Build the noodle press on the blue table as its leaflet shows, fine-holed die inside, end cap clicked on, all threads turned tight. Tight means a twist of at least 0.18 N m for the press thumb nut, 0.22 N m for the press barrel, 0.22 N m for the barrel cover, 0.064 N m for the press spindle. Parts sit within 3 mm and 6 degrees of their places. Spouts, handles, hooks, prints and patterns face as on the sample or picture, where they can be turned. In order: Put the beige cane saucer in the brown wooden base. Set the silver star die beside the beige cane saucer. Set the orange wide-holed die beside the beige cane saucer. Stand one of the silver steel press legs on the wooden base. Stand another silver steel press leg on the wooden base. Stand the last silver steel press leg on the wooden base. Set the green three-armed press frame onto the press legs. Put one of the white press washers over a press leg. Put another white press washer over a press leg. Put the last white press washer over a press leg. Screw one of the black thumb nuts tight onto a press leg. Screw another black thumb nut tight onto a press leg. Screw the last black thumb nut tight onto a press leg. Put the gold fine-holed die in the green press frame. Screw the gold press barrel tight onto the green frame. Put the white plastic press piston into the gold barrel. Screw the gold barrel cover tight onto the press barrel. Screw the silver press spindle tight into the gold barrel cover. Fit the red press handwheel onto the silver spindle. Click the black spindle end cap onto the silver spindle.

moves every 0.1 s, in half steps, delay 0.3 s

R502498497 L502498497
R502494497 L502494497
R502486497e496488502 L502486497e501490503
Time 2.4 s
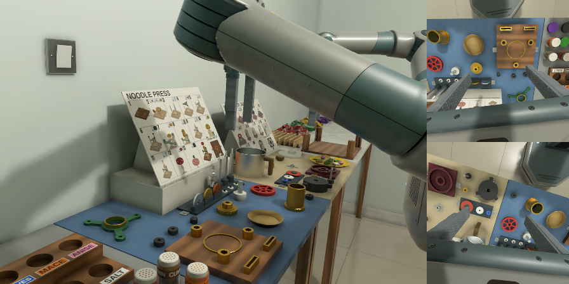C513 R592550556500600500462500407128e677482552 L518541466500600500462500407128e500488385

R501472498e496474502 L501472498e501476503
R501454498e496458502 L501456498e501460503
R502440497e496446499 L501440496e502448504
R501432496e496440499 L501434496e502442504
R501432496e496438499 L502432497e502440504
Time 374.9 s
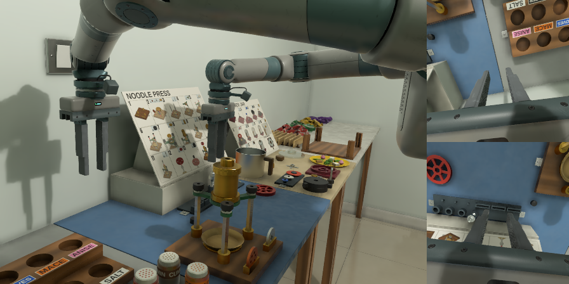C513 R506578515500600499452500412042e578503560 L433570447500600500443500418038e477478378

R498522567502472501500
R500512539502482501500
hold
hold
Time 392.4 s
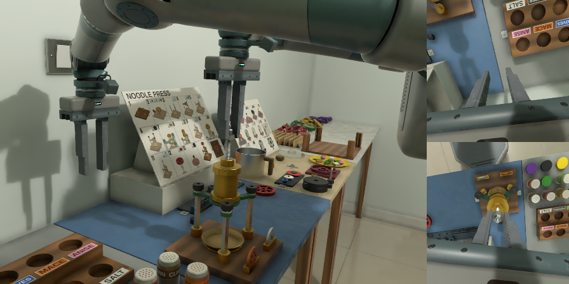C513 R511545443500600500420500440025e543478521 L433570447500600500443500418038e477478378

hold
hold
hold
hold
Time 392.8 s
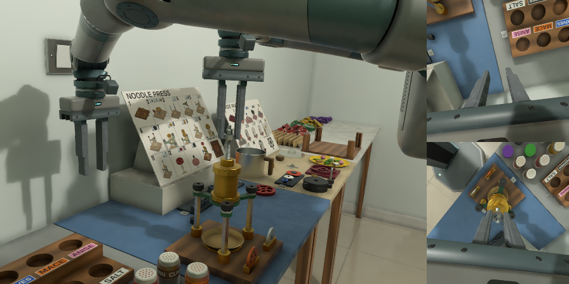C513 R511545443500600500400500491025e543476521 L433570447500600500443500418038e477478378

R502506501500500500511
hold
hold
hold
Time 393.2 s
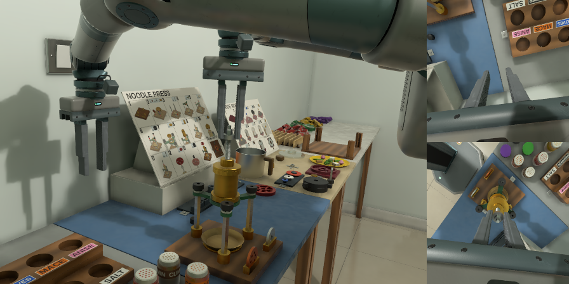C513 R511545443500600500400500496025e543476521 L433570447500600500443500418038e477478378

R506496499499494502500
R504496501499456502500
R504498501499414502500
R503498502500378500500
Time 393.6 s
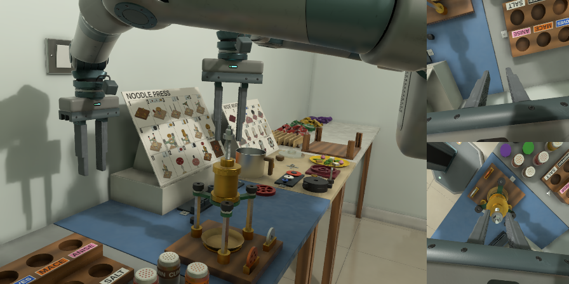C513 R510546443501600500400501496036e543477521 L432570447501600500443500418038e477478378

R502498501500360500500
R502498501500354500500e498512499
R503498499500350500500
R504498501500350500500
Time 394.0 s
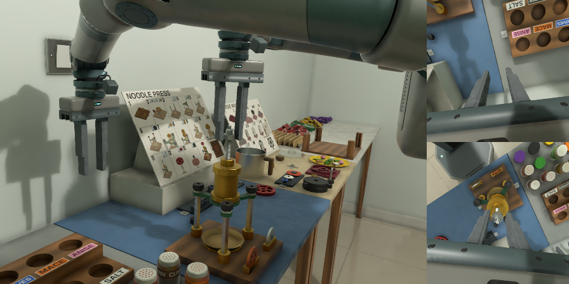C513 R511545443500600500411500455036e543478521 L432570447501600500443500418038e477478378

R504496501500350500500
R503498502500350500500
R502498501500350500500
R502498501500350500500
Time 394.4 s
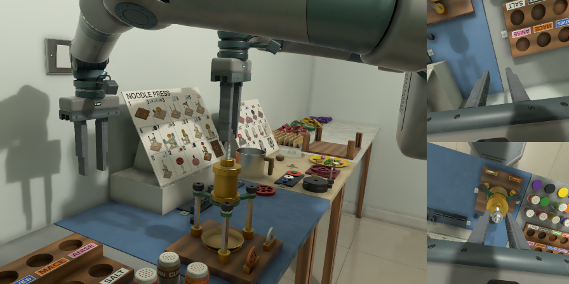C513 R511545443500600500469500405036e543480521 L433570447501600500443500418038e477478378

R503498499499350502500e501510503
R504496501499350502500
R504496501499350502500
R503496502502350501500
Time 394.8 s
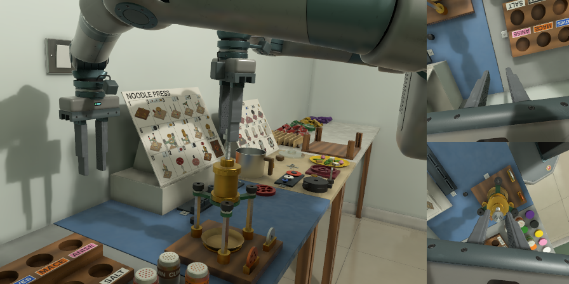C513 R510545443501600500547500412036e543483521 L432570447501600500443500418038e477478378

R503498502502350501500
R503498499500350500500
R503498499500350500500
R503498499500350500500
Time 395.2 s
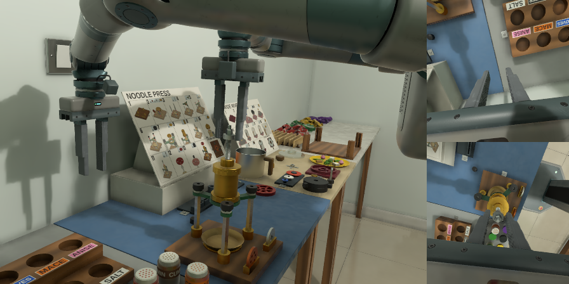C513 R511545443500600500596500471036e543484521 L433570447501600500443500418038e477478378

R504498501499350502500e500508500
R504498501499350502500
R503498502500350500500
R503496502500350500500
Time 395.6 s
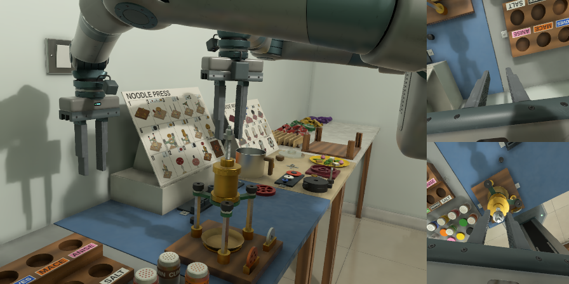C513 R510545443500600500587500548036e542486521 L432570447501600500443500418038e477478378

R502498501500350500500
R503498499500350500500
R503498499500350500500e501506503
R503496499499350502500
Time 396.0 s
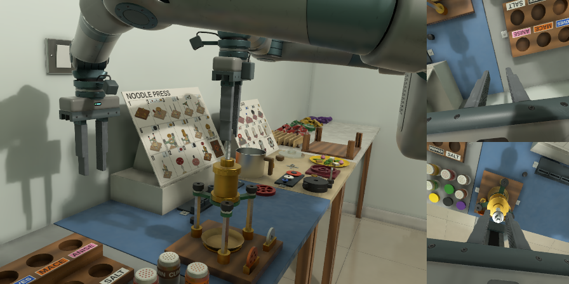C513 R511545443500600500527500596036e542487521 L433570447501600500443500418038e477478378

R504496501499358502500
R504498501500394500500
R503498502500438500500
hold
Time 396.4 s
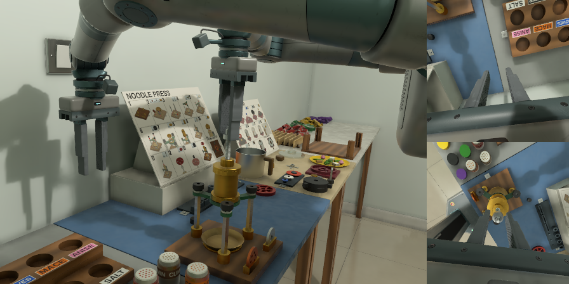C513 R510545443500600500450500586036e542488521 L432570447501600500443500418038e476477378

R502498501500492500464
hold
R504498501
hold
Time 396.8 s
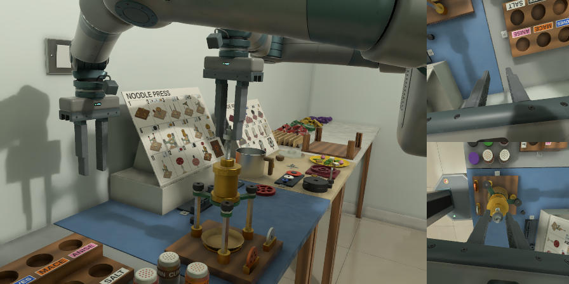C513 R511545443500600500422500563036e542488521 L432570447501600500443500418038e476477378

R503500502500502500500
R503502502500516500500
R504506501500538500500
R504506501500576500500
R503506499500612500500
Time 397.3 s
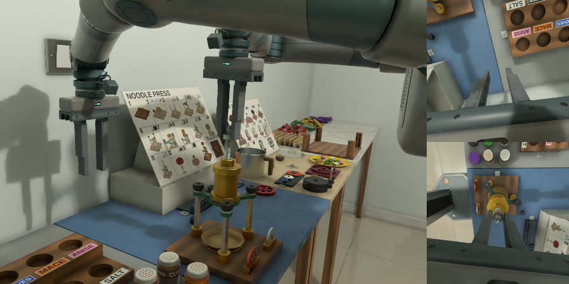C513 R511545443500600500422500563025e542488521 L432570447501600500443500418038e476477378

R503506499500638500500e502500504
R503506499500650500500
R504506501500656500500
R504506501500658500500
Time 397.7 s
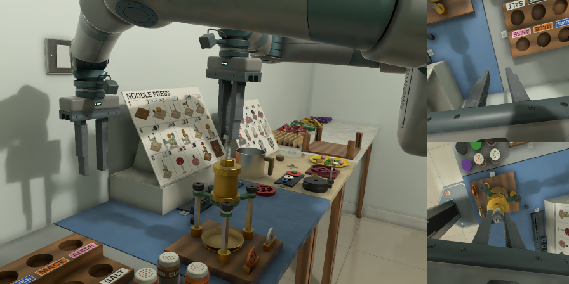C513 R511545443500600500438500579025e542488521 L433570447500600500443500418038e476477378

R503506499500658500500
R503506499500658500500e502496504
R503506499500658500500
R504506498499658502500
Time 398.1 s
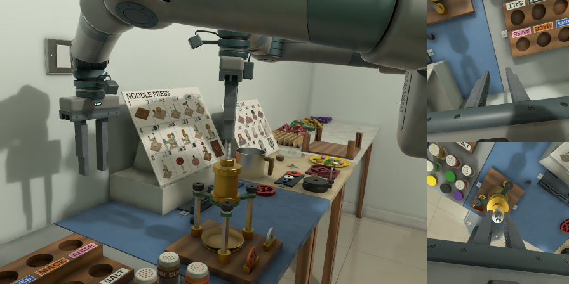C513 R511545443500600500511500599025e542487521 L433570447500600500443500418038e476478378

R504506498500658500500
R504506498500660500500
R502506497500660500500
R502506497500660500500
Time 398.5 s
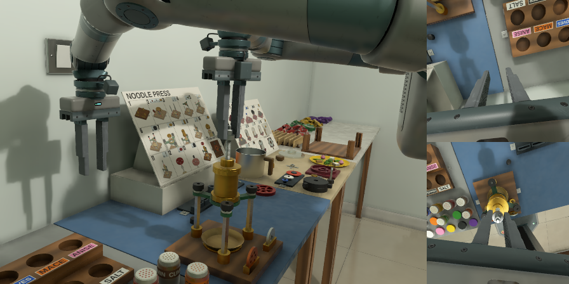C513 R511545444500600500587500550025e543486521 L433570447500600500443500418038e477478378

R501506498500658500500e500496500
R501506498500658500500
R501506498500658500500
R501506498500658500500
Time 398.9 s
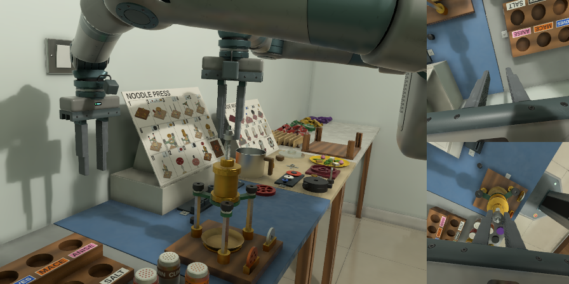C513 R511545444500600500595500469025e543485521 L433570447500600500443500418038e477478378

R501506498500658500500e502490501
R501506498500658500500
R500506500500660500500
R500506500500660500500
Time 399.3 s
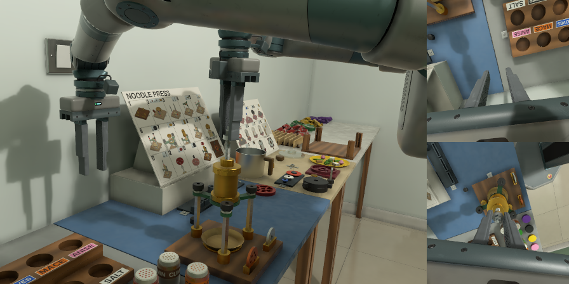C513 R511545443500600500541500409025e543483521 L433570447500600500443500418038e477478378

R500506500500660500500
R502506501500658500500
R502506501500658500500
R502506501500652500500
